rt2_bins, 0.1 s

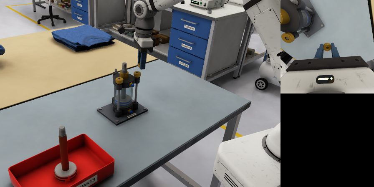R 603 254 148, 0 0 -100, 99 -15 0, 25. Camera -327 716 611, 77 -39 -50, -41 -91 7

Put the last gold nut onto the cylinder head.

0 125 139 142 128 129 171 255
